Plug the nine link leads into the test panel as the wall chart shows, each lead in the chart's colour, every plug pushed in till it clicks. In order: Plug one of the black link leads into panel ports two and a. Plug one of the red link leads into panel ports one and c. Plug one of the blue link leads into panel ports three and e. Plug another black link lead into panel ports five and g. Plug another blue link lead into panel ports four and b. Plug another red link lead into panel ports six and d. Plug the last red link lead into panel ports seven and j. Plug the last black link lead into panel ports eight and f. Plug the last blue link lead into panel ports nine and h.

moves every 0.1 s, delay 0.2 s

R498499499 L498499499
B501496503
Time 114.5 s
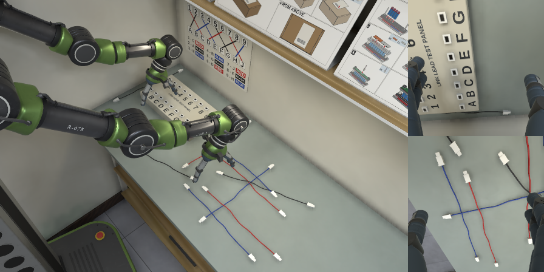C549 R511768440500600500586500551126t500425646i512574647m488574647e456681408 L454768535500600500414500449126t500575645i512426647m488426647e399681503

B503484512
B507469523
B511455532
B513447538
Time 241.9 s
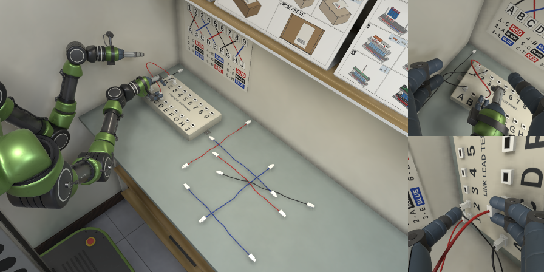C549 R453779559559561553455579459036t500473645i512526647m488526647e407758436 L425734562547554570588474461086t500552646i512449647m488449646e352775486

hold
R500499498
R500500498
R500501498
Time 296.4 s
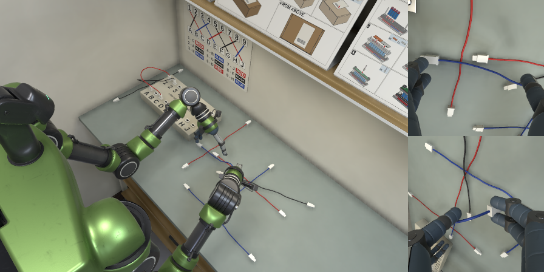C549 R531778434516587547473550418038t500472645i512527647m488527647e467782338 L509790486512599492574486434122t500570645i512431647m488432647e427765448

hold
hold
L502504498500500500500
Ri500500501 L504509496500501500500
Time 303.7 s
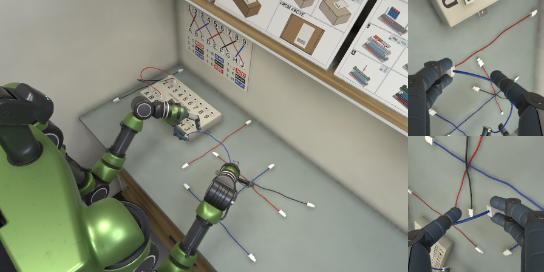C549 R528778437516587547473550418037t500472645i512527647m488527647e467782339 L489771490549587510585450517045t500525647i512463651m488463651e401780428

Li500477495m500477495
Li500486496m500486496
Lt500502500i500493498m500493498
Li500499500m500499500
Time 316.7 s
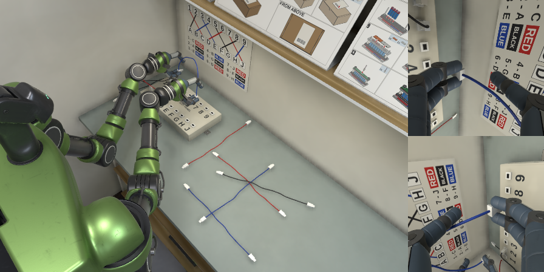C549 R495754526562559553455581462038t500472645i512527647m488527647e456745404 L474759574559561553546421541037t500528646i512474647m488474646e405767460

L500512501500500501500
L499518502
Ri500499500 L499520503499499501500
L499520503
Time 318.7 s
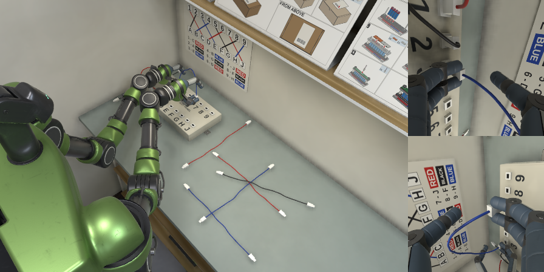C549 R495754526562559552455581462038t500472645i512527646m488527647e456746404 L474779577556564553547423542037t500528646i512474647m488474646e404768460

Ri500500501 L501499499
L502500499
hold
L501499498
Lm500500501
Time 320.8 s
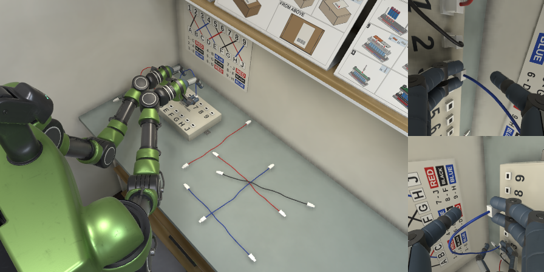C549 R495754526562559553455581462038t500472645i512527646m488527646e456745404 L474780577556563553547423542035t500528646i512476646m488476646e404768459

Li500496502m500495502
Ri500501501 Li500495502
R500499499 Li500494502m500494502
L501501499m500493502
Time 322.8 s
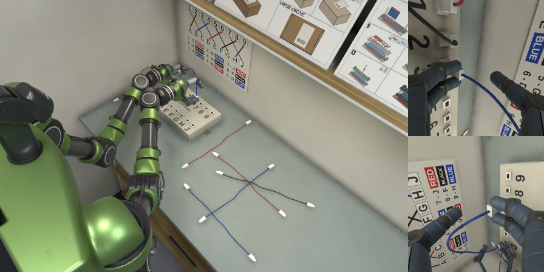C549 R495754526562559552455581462038t500472645i512527647m488527647e456745404 L474778577556564553547423542038t500528646i512473647m488473647e405768460

hold
L498498498
L497498498501500499500i500501499
Ri500501499
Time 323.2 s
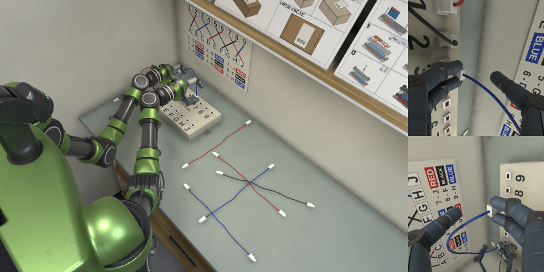C549 R495754526562559552455581462038t500472645i512527647m488527647e456745404 L474778577556564553547423542036t500528646i512474647m488474647e405768460

L498499498
L499501499
Ri500501500 L500503499
L500504499i500499500
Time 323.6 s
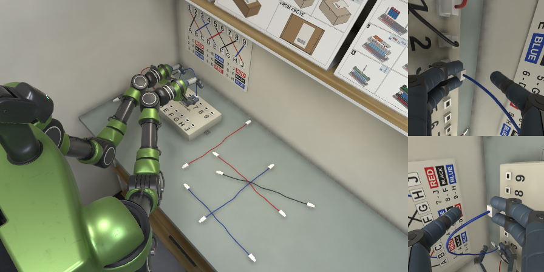C549 R495754526562559552455581462038t500472645i512527646m488527647e456745404 L474778577557563554547422542036t500528646i512475646m488475647e404768459

L500504498m500499500
L500504498i500499501
Ri500500501 L499504498
hold
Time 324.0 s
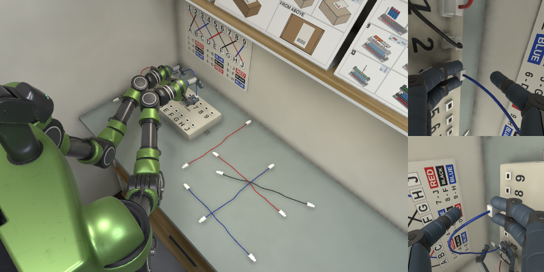C549 R495754526562559552455581462038t500472645i512527646m488527647e456745404 L474780577557563553547422542036t500528646i512474646m488474647e404768459

L499502499
L500501499i500498501
Li500497501m500497501
Li500496501
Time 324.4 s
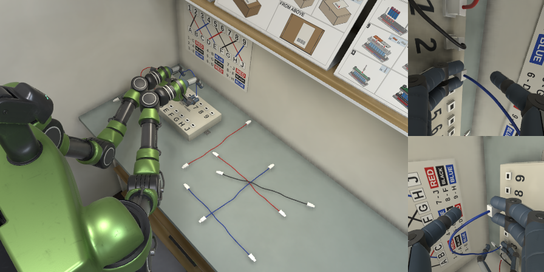C549 R495753526562559552455581462038t500472645i512527647m488527647e456745404 L473781577557563554547422542035t500528646i512476646m488476646e404768459

Lm500496501
L501499499i500495501
L501497499
L501494499i500495501m500495501
L501492498
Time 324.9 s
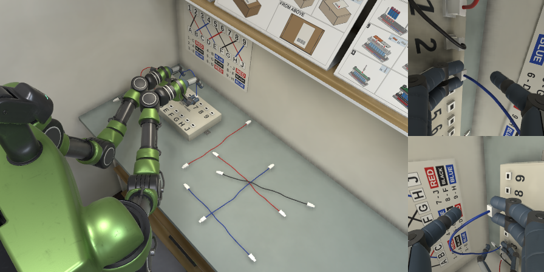C549 R495754526562559552455581462038t500472645i512527647m488527647e456745404 L473781577557563554547422542035t500528646i512476646m488475646e404768459

L501491498
L500491498
L500492498
Lm500501500
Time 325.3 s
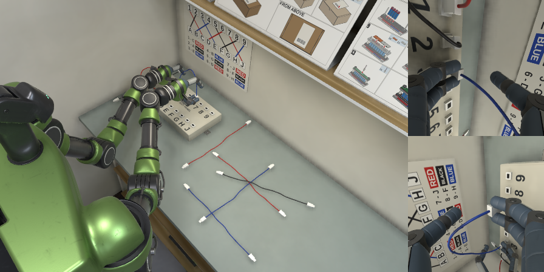C549 R495754526562559552455581462038t500472645i512527647m488527647e456745404 L474779577557563553547422542040t500528646i512472647m488471647e404768459

Li500500499m500502500
hold
Li500501499m500503499
hold
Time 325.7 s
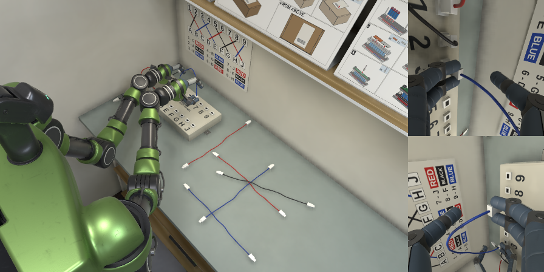C549 R495754526562559552455581462038t500472645i512527647m488527647e456745404 L474778577557563554547422542039t500528646i512472647m488471647e404768459

Ri500500499 Li500501500m500503499
hold
Lm500502500
hold
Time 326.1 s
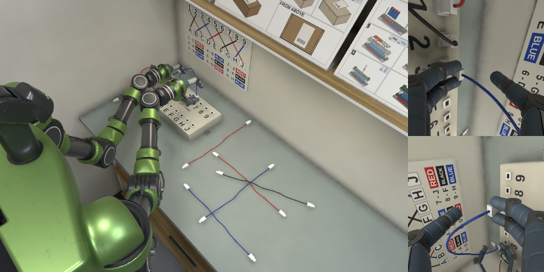C549 R495754526562559552455581462038t500472645i512527646m488527647e456745404 L474778577557563554547422542038t500528646i512473646m488473646e404768459

hold
L499499499498498501500
Ri500500501 L499500500497497501500
L499499500498497501500i500500501
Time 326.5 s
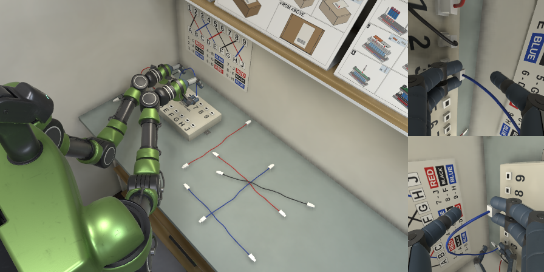C549 R495754526562559552455581462038t500472645i512527646m488527647e456745404 L474778577557563553547422542037t500528646i512474646m488474646e404768459

L500500499499498501500
L500501499
L501503498
L500504498i500499500
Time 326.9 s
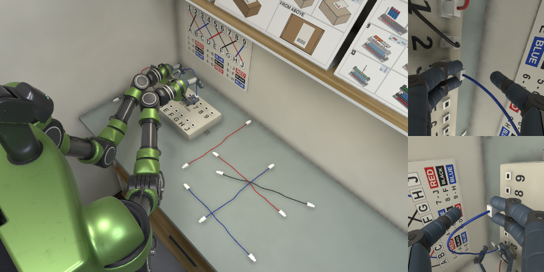C549 R495754526562559552455581462038t500472645i512527647m488527647e456745404 L474778578554565554546424545037t500528646i512474647m488474647e405768459

L500505498
L500505498
L500505498
Lm500499500
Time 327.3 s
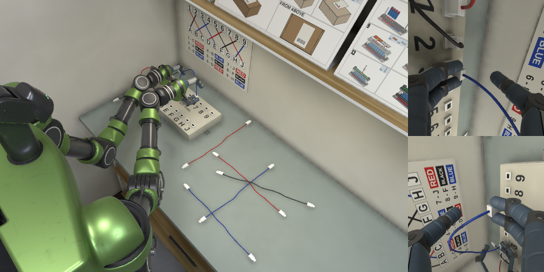C549 R495754526562559552455581462038t500472645i512527647m488527647e456745404 L474780577554565554546424545037t500528646i512474647m488474647e405768459

hold
hold
hold
hold
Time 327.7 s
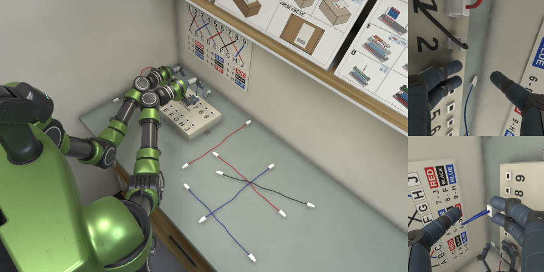C549 R495754526562559552455581462038t500472645i512527647m488527647e456745404 L474781577554565554546424545037t500528646i512474647m488474647e405768459

hold
hold
hold
hold
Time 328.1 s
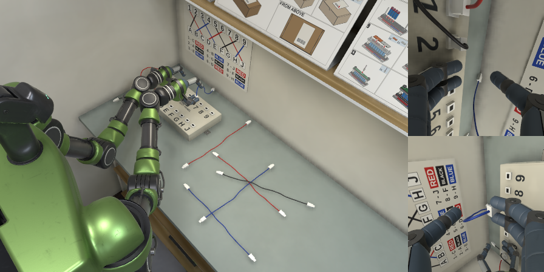C549 R495754526562559552455581462038t500472645i512527647m488527647e456745404 L474781577554565554546424545037t500528646i512474647m488474647e405768459

hold
Ri500501499
hold
hold
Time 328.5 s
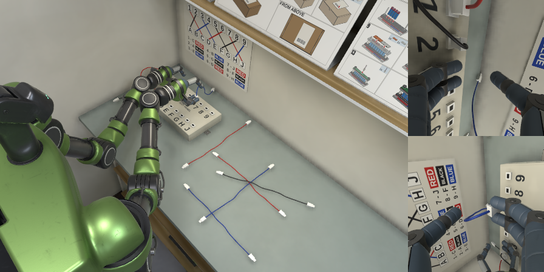C549 R495754526562559552455581462038t500472645i512527647m488527647e456745404 L474781577554565554546424545037t500528646i512474647m488474647e405768459

hold
hold
hold
Ri500500501
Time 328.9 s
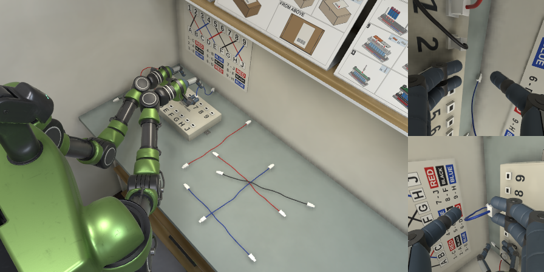C549 R495754526562559552455581462038t500472645i512527646m488527647e456745404 L474781577554565554546424545037t500528646i512474647m488474647e405768459

hold
hold
hold
hold
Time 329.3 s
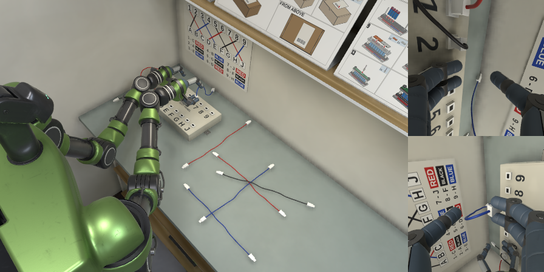C549 R495754526562559552455581462038t500472645i512527647m488527647e456745404 L474781577554565554546424545037t500528646i512474647m488474647e405768459

hold
Ri500499500
hold
hold
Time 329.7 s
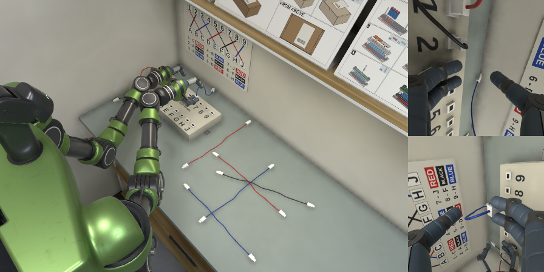C549 R495754526562559552455581462038t500472645i512527647m488527647e456745404 L474781577554565554546424545037t500528646i512474647m488474647e405768459

hold
R501489498501500500500 L499490498501500500500
R501479497502500500500 L498480497502501499500
R499464498503501500500 L496468494503502499500
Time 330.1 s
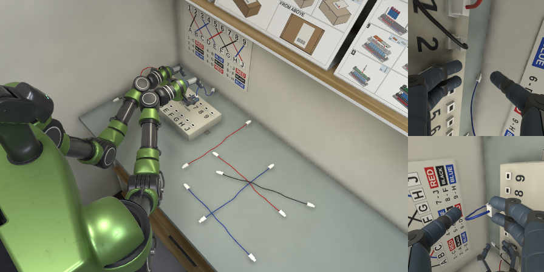C549 R495754526562559552455581462037t500472645i512527647m488527647e456745404 L474781577554565554546424545037t500528646i512474647m488474647e405768459

R497455498503501500500 L494461492
R494448500 L492458490501502500500
R492446502 L490459489
R490447503499500500500i500501500 L488461488498501501500
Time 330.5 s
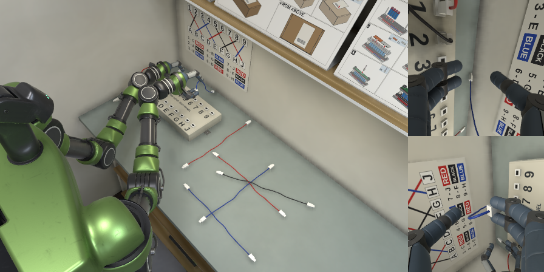C549 R495743526562557554455582464037t500472645i512527647m488527647e456744405 L473772576555563554547422543037t500528646i512474647m488474647e404768459

R489447504498500500500 L486463488497500501500
R488447504497500500500 L486464488497499501500
R489448504497499500500m500501500 L486465488498498501500
R490454503 L488468489
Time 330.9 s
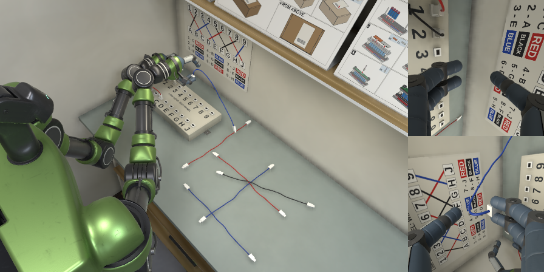C549 R492726528562558553455582464038t500472645i512527647m488527647e454738409 L469760573555565553548424544037t500528646i512474647m488474647e403768459

R493463502 L490474490501498500500
R496476501 L494483493
Ri500499500 L497491496
Rm500499500 L499496498500500500500
